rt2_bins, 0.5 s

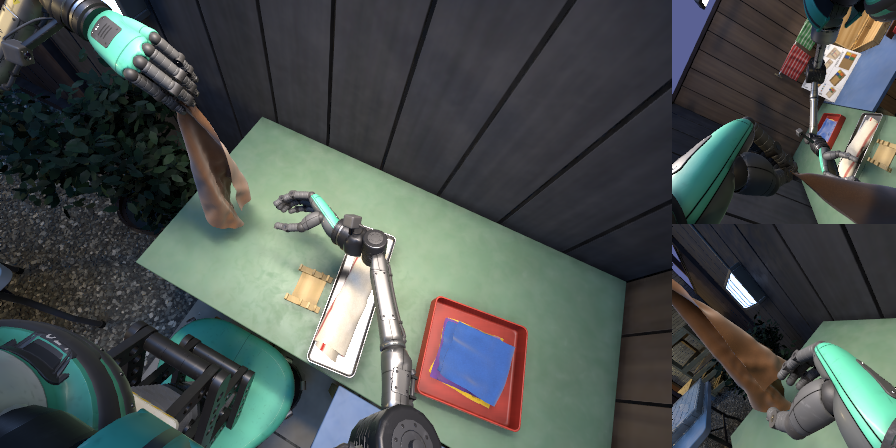R 475 -83 954, -49 83 -26, 86 51 -1, 37, tips 15 21 124, 21 73 125, 4 73 125, -12 73 122, -27 75 109. L 479 72 1190, 21 -53 -82, 38 82 -43, 0, tips 11 -42 124, 23 -46 124, 4 -51 126, -13 -47 122, -28 -48 109. Base. Camera 238 -305 1560, 41 15 -90, 45 -89 5

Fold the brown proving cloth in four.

0 132 129 127 129 128 127 156 128 128 128 128 128 128 128 128 128 128 128 128 128 128 128 128 128 128 128 128 151 253 128 128 128 128 128 128 128 128 128 128 128 128 128 128 128 128 128 128
